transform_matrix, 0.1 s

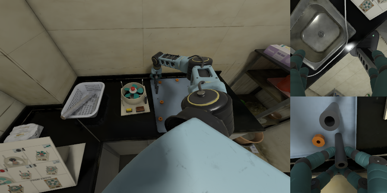R 487 -621 69, 17 -22 -96, 78 62 0, 10, tips 19 -10 129, 19 16 130, -19 5 131, -19 -5 131. L 231 391 368, 0 0 -100, 0 -100 0, 112, tips 19 66 131, 19 -66 131, -19 -66 131, -19 66 131. Base. Head -48 51. Camera 103 -57 638, 42 -46 -78, -74 -67 0
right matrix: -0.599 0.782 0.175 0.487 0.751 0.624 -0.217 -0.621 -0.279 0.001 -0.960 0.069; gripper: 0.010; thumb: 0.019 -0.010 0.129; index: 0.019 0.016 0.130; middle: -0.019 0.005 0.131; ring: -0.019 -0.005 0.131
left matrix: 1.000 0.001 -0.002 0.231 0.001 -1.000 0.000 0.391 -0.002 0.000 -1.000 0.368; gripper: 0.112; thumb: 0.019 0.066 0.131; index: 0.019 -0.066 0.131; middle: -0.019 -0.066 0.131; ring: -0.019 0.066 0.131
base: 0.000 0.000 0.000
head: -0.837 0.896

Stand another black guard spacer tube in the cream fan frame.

right matrix: -0.599 0.782 0.175 0.486 0.751 0.624 -0.217 -0.621 -0.279 0.001 -0.960 0.074; gripper: 0.000; thumb: 0.019 0.010 0.118; index: 0.019 -0.018 0.110; middle: -0.019 -0.029 0.105; ring: -0.019 0.029 0.105
left matrix: 1.000 0.000 -0.001 0.231 0.000 -1.000 0.000 0.391 -0.001 0.000 -1.000 0.368
